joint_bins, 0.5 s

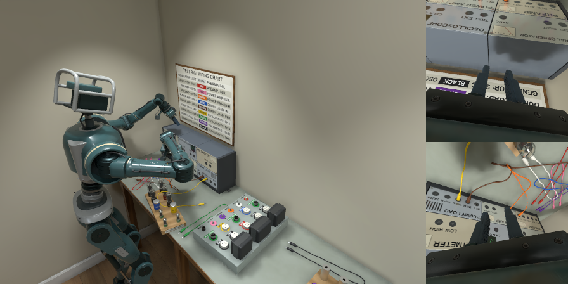R joints 84 36 -84 121 71 -72 37, 418 -27 1035, 29 35 -89, -77 64 0, 29. L joints 66 43 -39 100 55 -102 37, 566 272 1128, 50 0 -87, -2 100 -1, 29. Torso joints 449. Base. Camera -38 -1251 1779, 45 78 -44, 86 -51 -2

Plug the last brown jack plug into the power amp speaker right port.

122 89 112 117 132 145 84 66 129 128 128 127 129 127 128 66 126 128 128 128
